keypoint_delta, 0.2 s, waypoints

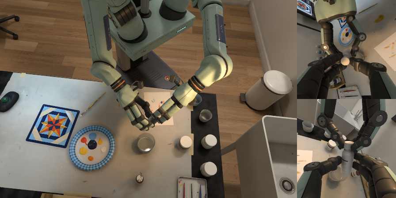R 44 734 290, 65 50 -57, -27 -55 -79, 26, tips 0 -23 175, 15 26 179, -15 26 179. L 84 699 299, -62 70 -35, 36 65 67, 9, tips 0 18 175, 15 -18 177, -15 -10 178. Camera 1693, 5 88 47, 100 -6 0

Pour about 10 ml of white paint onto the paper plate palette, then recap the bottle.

R500500501496490484503506508t500527488i500474489m500472489 L501500500493493497504507506t500473487i500529485m500518492
